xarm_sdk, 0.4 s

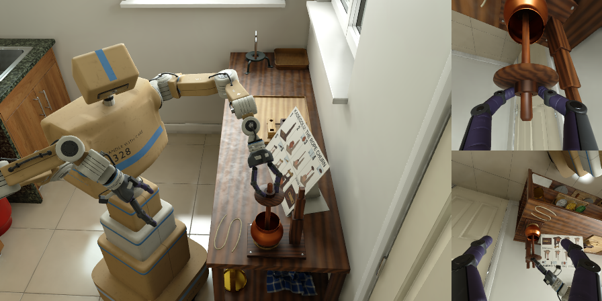R 400 -219 384, 37 38 -85, -72 70 0, 115, tips 0 -66 146, 0 65 147. L 639 108 292, 58 -40 -71, 55 83 -2, 32, tips 0 24 146, 0 -24 147. Base. Camera 1038 -721 1273, -43 62 -65, 83 56 -3
right.set_servo_cartesian([399.6, -219.0, 383.7, 179.7, 31.9, -134.4])
right.set_gripper_position(773)
right.move_thumb(0.0, -65.8, 146.0)
right.move_index(0.0, 65.4, 146.5)
left.set_servo_cartesian([638.8, 107.9, 292.2, -178.7, 44.5, 147.5])
left.set_gripper_position(214)
left.move_thumb(0.0, 24.4, 145.7)
left.move_index(0.0, -24.0, 146.5)
base.move(0.0, 0.0, 0.0)

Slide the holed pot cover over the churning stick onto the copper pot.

right.set_servo_cartesian([399.5, -218.9, 383.8, 179.7, 31.9, -134.4])
right.move_thumb(0.0, -65.9, 146.3)
right.move_index(0.0, 66.2, 146.9)
left.set_servo_cartesian([639.0, 107.8, 207.2, -178.6, 44.9, 147.5])
left.set_gripper_position(115)
left.move_thumb(0.0, 11.5, 141.8)
left.move_index(0.0, -4.3, 140.4)
